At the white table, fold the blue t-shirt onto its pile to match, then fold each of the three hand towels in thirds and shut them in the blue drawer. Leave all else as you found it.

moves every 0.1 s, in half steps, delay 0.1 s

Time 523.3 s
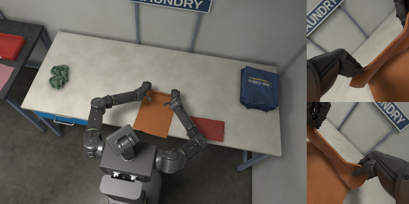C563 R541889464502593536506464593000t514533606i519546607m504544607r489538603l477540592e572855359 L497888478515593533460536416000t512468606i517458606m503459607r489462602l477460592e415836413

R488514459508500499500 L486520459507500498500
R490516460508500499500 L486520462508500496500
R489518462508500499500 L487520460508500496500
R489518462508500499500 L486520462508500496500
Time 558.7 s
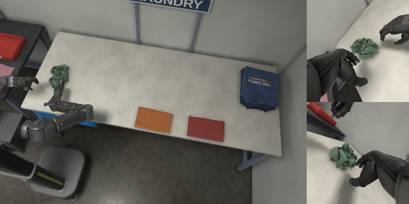C563 R324898476497586550494450586042t513513604i518567606m503568605r489569603l477571592e395847407 L284877475498600495461495408050t513492604i518429605m503429605r490429602l477428592e200822449

R497506500507500500500
hold
hold
hold
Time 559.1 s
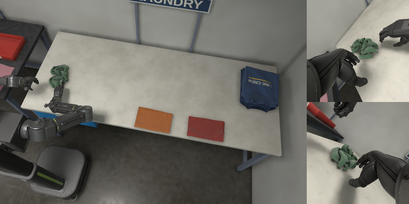C563 R323900476496584554494446584045t513511605i518568605m503568605r489569603l477571592e393850406 L284877475498600495461495408050t513492604i518429605m503429605r490429602l477428592e200822449

hold
hold
R500498500
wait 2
R501498508502512511500t500501500i500499500m500499500r500499500l500499500
R504496515503524520500i500498500r500498500
R503494522504534528500t500506499i500497500m500498500l500498499
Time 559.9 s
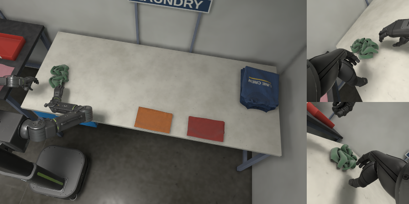C563 R323899477496584555498445584044t513511605i518568605m503568605r489568603l477570592e393850407 L284877475498600495461495408050t513492604i518429605m503429605r490429602l477428592e200822449

R503492522504538531500t500502500i500498500r500498500l500500499
R502492524504540531500t500507499i500496500m500497500l500499500
R502492524504540531500t500499500i500499500m499500500r500498500l500498500e464544495
R502492524504540531500t500499500m500499500l500498500e458550489
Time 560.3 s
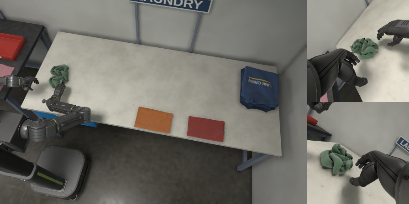C563 R324898481493582557524446580036t513516604i518564605m503565605r489566603l477569592e389855407 L284877475498600495461495408050t513492604i518429605m503429605r490429602l477428592e200822449

R505492524504540531500t500498500i500499500m500499500l500498500e456556482
R505492524504540531500i500499500e449554482
R503494522506538532500i500500501r500498499l500499500e446554482
R505494524506540532500t500506500i500498500m500499500l500499500e440552483
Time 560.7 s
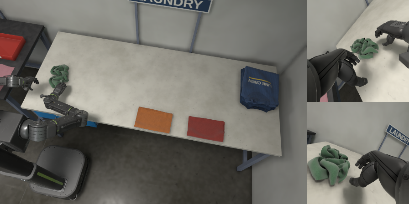C563 R324897486492580560550451572037t513514604i518564605m503564605r489565603l477566592e382863404 L284877475498600495461495408050t513492604i518429605m503429605r490429602l477428592e200822449

R502494524506540532500t500501500i500499500m500499500r500499500l500499500e435550484
R501500518504538531500t500505500i500496499m500498500e430552477
R502506511504536531500t500499500i500499500m501500500r500499500l500499500e424552471
R501514506504536531500m500499500r500499500e422550467
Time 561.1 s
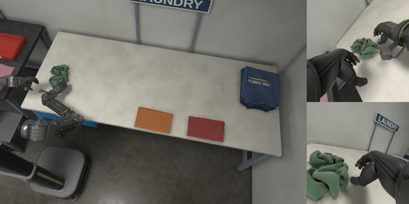C563 R324897490491577564571460558031t513518604i518561605m503563605r489564602l477565592e372871401 L284877475498600495461495408050t513492604i518429605m503429605r490429602l477428592e200822449

R500516503506536532500l500499500e421544469
R500518503506536532500e420538473
R499518502506536532500e422530477
R499518502504536531500e423524483
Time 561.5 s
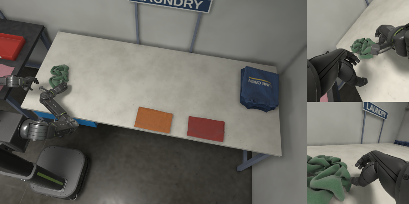C563 R324899491491574567587473541033t512516604i518562605m503562605r489563602l477564592e360879396 L284877475498600495461495408050t513492604i518429605m503429605r490429602l477428592e200822449

R499518502504534531500t500501500e430518487
R499512502503524522500e448510493
hold
hold
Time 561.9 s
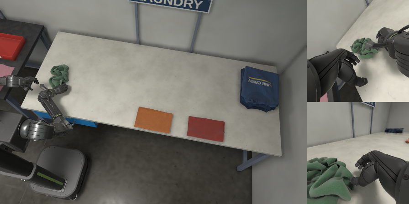C563 R324902492491571570596487526032t513517604i518562605m503562605r489563602l477564592e349882393 L284877475498600495461495408050t513492604i518429605m503429605r490429602l477428592e200822449

hold
hold
R499504504
R494510511e481500506
R495516516e472500507
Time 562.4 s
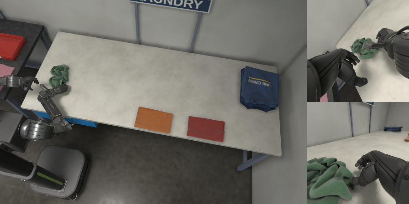C563 R324902492491571570596488524032t513517604i518562605m503562605r489563602l477564592e348882393 L284877475498600495461495408050t513492604i518429605m503429605r490429602l477428592e200822449

R495518516e471500506
R498516516
R498514513
R499512512
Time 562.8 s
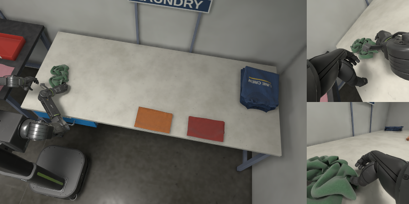C563 R323905495491571570596488524032t513517604i518562605m503562605r489563602l477564592e344882394 L284877475498600495461495408050t513492604i518429605m503429605r490429602l477428592e200822449

R500512510t500502500i500497500m500497500r500497500l500497500
Rt500503500m500499500r500494500l500494500
R500504500t501509499i500494499m500498500r500494500l500494500
Rt500503500i500497500m500496500r500497500l500498500
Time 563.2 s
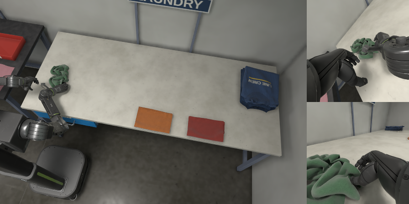C563 R323907497491571570596488525029t513519604i518560605m503560605r489560602l477561592e343881395 L284877475498600495461495408050t513492604i518429605m503429605r490429602l477428592e200822449

R498500493t500503500i500497500m500498500r500496500l500496500
R496500495t499499501i500499500m500498500r500498500l500498500
R496500495t500503500i500495500m500495500r500496500l500496500
R496500495t500504500i500496500
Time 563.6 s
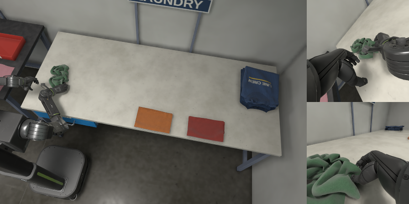C563 R322907496491571570596488525021t513523604i518556605m503558605r489555602l477556592e342882395 L284877475498600495461495408050t513492604i518429605m503429605r490429602l477428592e200822449

Rt500504500i500495500m500495500r500496500l500495500
R496498495t500504500m500495500r500497500l500497500
Rt500504500i500495500m500495500r500495500l500495500
R495500496t500504500i500495500m500495500r500495500l500495500
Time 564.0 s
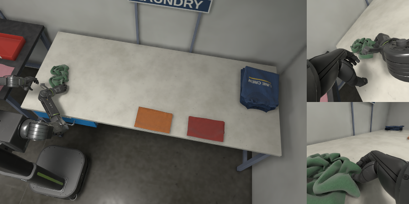C563 R322907496491571570596488524011t513527604i518550605m503551605r489551602l477552592e342882395 L284877475498600495461495408050t513492604i518429605m503429605r490429602l477428592e200822449

R495500496t500504500i500495500m500495500r500494500l500495500
Rt500504500i500494500m500495500r500494500l500495500
Rt500505500i500494499m500495500r500494500l500495500
Rt500506499i500493498m500494499r500494500l501494500
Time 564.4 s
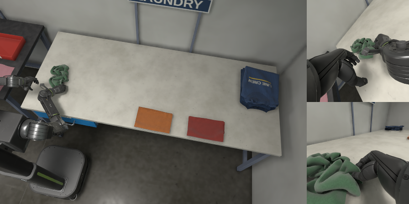C563 R321908496491571570596488524003t513530605i518546606m503546606r489544603l476546592e342882395 L284877475498600495461495408050t513492604i518429605m503429605r490429602l477428592e200822449

Rt500504499m500493499
R503492492t500510497m500496498
R507482488t501519493i498490496m501495496
R512468484t503527489i498486494m501493495e502506484
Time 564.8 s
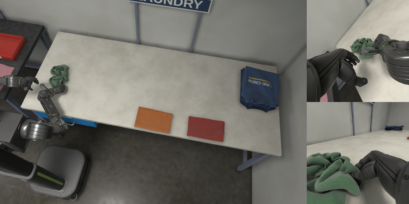C563 R321907495491571570596488525001t513530605i518544606m503543607r489538603l477540592e342882394 L284877475498600495461495408050t513492604i518429605m503429605r490429602l477428592e200822449

R519456482t503527489i498485494e496508479
R524446481e497508478
R524444481e494508478
R521458486t502527489m502490496e495506486
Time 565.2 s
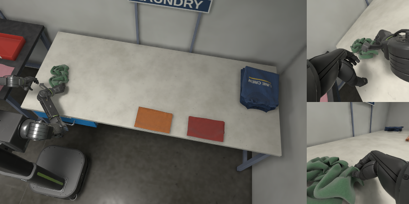C563 R323902493491571570596488525000t513531605i521543606m502544606r489538603l477540592e342883391 L284877475498600495461495408050t513492604i518429605m503429605r490429602l477428592e200822449

Rt502527488
hold
Ri494486494
hold
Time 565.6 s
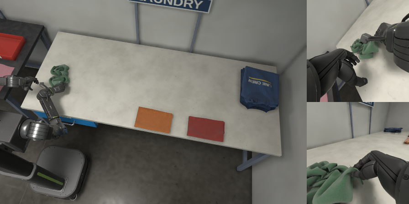C563 R325897492491571570596488525000t514531606i521543606m504545607r489538603l477540592e341884389 L284877475498600495461495408050t513492604i518429605m503429605r490429602l477428592e200822449

hold
Ri497485493
R501498498
hold
Rt503527488i499484493
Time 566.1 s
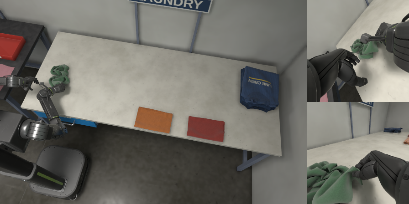C563 R325897492491571570596488524000t513532605i517544606m504544607r489538603l477540592e341884389 L284877475498600495461495408050t513492604i518429605m503429605r490429602l477428592e200822449

R504494495 L500500497
R516478489504500501500e498506486 L492502491505506496500
R528462483510498500500e500510473 L482506487511510496500
R538448479514496501500e510510467 L476508482515514494500
R542442477514496501500e523508470 L472510481515516494500
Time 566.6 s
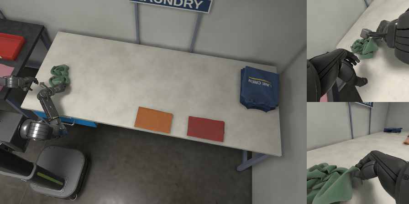C563 R327894491491569571596488525000t513532605i518544606m504544607r489538603l477540592e341885387 L283877475499600497458497409050t513492604i518429605m503429605r490429602l477428592e198822448

R545440476516496502500 L472510481515516494500
R542442477516496502500 L473510480513516492500
R534442478516498502500 L477512480514516491500
R524440478516498502500 L483512480514516491500
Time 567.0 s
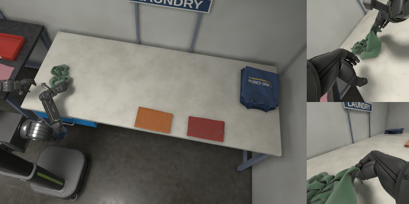C563 R333885488488563576596487526000t513532605i518544606m504544607r489538603l477540592e345886382 L279879472503600505451506413050t513492604i518429605m503429605r490429602l477428592e191824442

R518438479516498502500 L487514480514516491500
R514438478516496502500 L489514482512516491500
R514438478516496502500m500490495e520500493 L488516483512516491500
R514438478516496502500e522500494 L489516484512516491500
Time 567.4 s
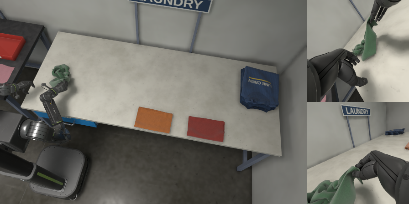C563 R337875485486557581595486526000t513532605i518544606m504544607r489538603l477540592e348886380 L276881470509599512444515419050t513492604i518429605m503429605r490429602l477428592e185825437

R514438478516498502500e521498496 L489516482513516490500
R514438478516498502500 L490516483513514490500
R511440478515498504500 L494516481514512488500
R507440478515496504500 L497516480515510486500
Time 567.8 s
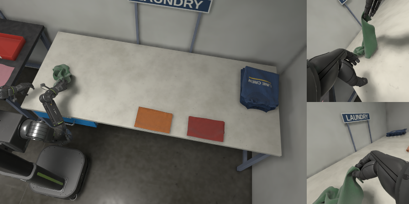C563 R339865482484549585595484527000t513532605i518544606m504544607r489538603l477540592e352886379 L275884468515597518438524425050t513492604i518429605m503429605r490429602l477428592e181827432

R504442478515496504500 L501514478516508485500
R501442478513496502500 L503514480518508483500
R501442478513498502500 L504516478518508483500
R501442478513498502500e506498509 L503516480518508483500
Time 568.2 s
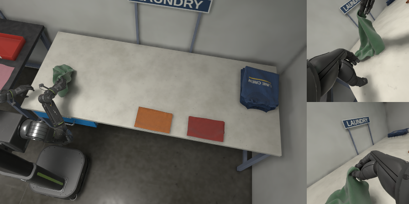C563 R339855479481543589595484528000t513532605i518544606m504544607r489538603l477540592e352886378 L275886465524594526437535431050t513492604i518429605m503429605r490429602l477428592e178830427

R502442477513498502500e507498510 L503516480518508483500
R501446478513496502500 L503516480516508485500
R502460484 L502512484
hold
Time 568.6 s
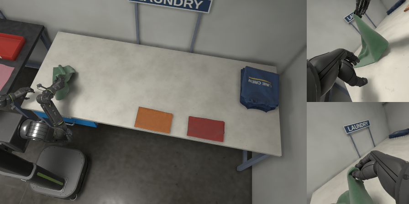C563 R339846475480536591595484528000t513532605i518544606m504544607r489538603l477540592e353886380 L275889462533588533438547438050t513492604i518429605m503429605r490429602l477428592e177834422

hold
L502498497
hold
hold
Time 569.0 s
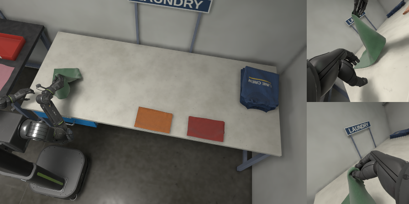C563 R339843475479534591594483528000t513532605i518544606m504544607r489538603l477540592e353886380 L275890462536587535438550440050t513492604i518429605m503429605r490429602l477428592e176835421

R501500496
hold
L503498500
hold
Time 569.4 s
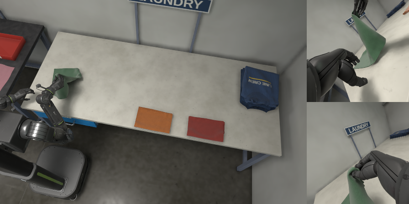C563 R339844475479534592594483528000t513532605i518544606m504544607r489538603l477540592e353886380 L275890461536587535438550440050t513492604i518429605m503429605r490429602l477428592e176835421

hold
hold
hold
hold
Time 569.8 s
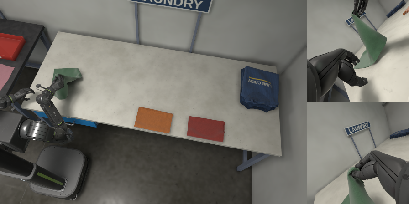C563 R339844474479534592594483528000t513532605i518544606m504544607r489538603l477540592e353886380 L276889462536587535438550440050t513492604i518429605m503429605r490429602l477428592e176835421

hold
hold
hold
L502500497
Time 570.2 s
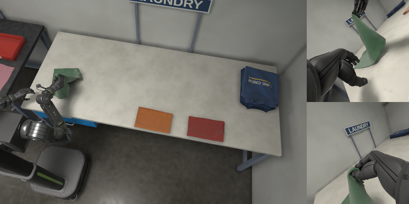C563 R339844474479534592594483528000t513532605i518544606m504544607r489538603l477540592e353886380 L276889462536587535438550440050t513492604i518429605m503429605r490429602l477428592e176835422

hold
hold
L501498498
hold
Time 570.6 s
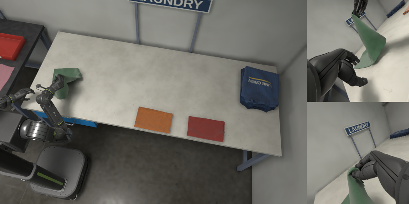C563 R339844474479534592594483528000t513532605i518544606m504544607r489538603l477540592e353886380 L276890462536587535438550440050t513492604i518429605m503429605r490429602l477428592e176835422

hold
hold
hold
hold
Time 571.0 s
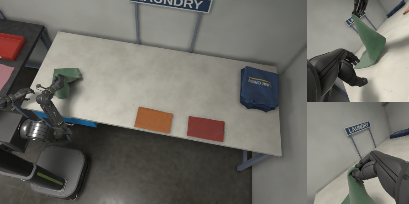C563 R339844474479534592594483528000t513532605i518544606m504544607r489538603l477540592e353886380 L276889462536587535438550440050t513492604i518429605m503429605r490429602l477428592e176835422

hold
hold
hold
hold
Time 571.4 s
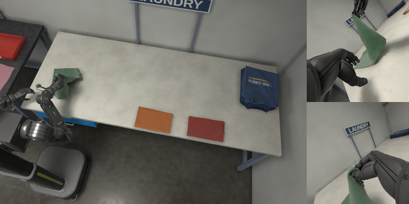C563 R339844474479534592594483528000t513532605i518544606m504544607r489538603l477540592e353886380 L276889462536587535438550440050t513492604i518429605m503429605r490429602l477428592e176835422

hold
hold
hold
hold
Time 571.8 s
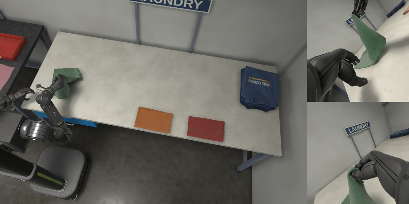C563 R339844474479534592594483528000t513532605i518544606m504544607r489538603l477540592e353886380 L276889462536587535438550440050t513492604i518429605m503429605r490429602l477428592e176835422

hold
hold
hold
hold
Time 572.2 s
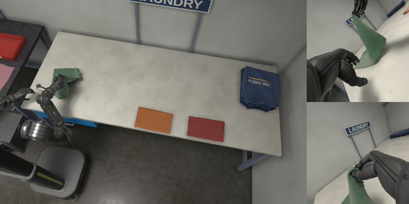C563 R339844474479534592594483528000t513532605i518544606m504544607r489538603l477540592e353886380 L276889462536587535438550440050t513492604i518429605m503429605r490429602l477428592e176835422

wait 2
B498501500
B490503500
B476507501
B461511501
R495492486 B450514502
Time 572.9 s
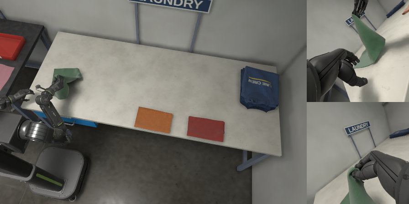C563 R337844470478535591594484528000t513532605i518544606m504544607r489538603l477540592e349886372 L273890457535587534438549439050t513492604i518429605m503429605r490429602l477428592e172835413

B444515502
B443515502
B448514501
B458512501
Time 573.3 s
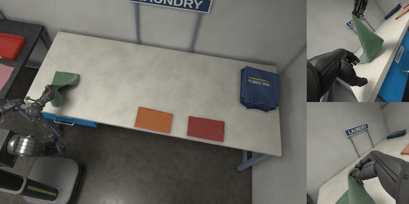C563 R326843449478534592594483529000t513532605i518544606m504544607r489538603l477540592e341886356 L263889436536587535438550439050t513492604i518429605m503429605r490429602l477428592e164835396

B471508501
B486504501
hold
hold
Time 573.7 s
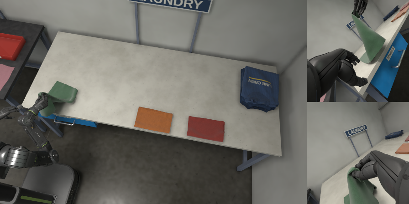C563 R320843437478534592594483529000t513532605i518544606m504544607r489538603l477540592e335886344 L256889424536586536439550439050t513492604i518429605m503429605r490429602l477428592e158835384

hold
hold
hold
hold
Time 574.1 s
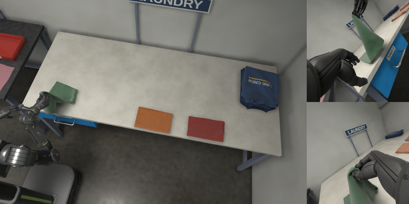C563 R320844439478534591594483529000t513532605i518544606m504544607r489538603l477540592e335886344 L257890425535587535438550439050t513492604i518429605m503429605r490429602l477428592e158835384

hold
hold
hold
hold
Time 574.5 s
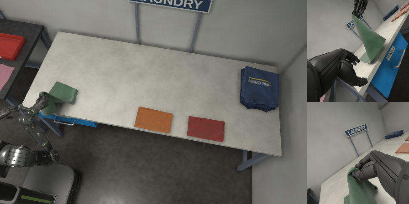C563 R320844439478534591594483529000t513532605i518544606m504544607r489538603l477540592e335886344 L257890425535587535438550439050t513492604i518429605m503429605r490429602l477428592e158835384

hold
hold
hold
hold
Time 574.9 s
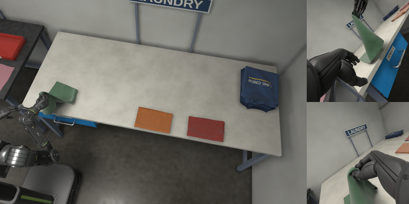C563 R320844438478534591594483529000t513532605i518544606m504544607r489538603l477540592e335886344 L257889425535587535438550439050t513492604i518429605m503429605r490429602l477428592e158835384

hold
hold
hold
hold
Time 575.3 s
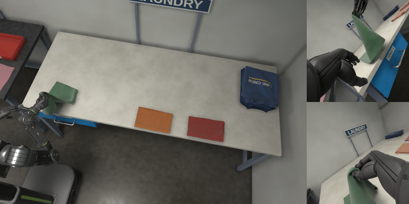C563 R320844439478534591594483529000t513532605i518544606m504544607r489538603l477540592e335886344 L257889425535587535438550439050t513492604i518429605m503429605r490429602l477428592e158835384

hold
hold
hold
hold
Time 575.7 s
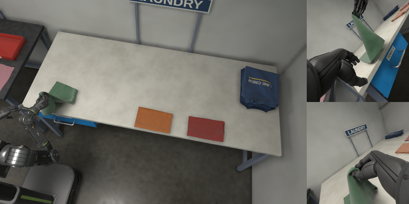C563 R320844439478534591594483529000t513532605i518544606m504544607r489538603l477540592e335886344 L257889425535587535438550439050t513492604i518429605m503429605r490429602l477428592e158835384

hold
hold
hold
hold
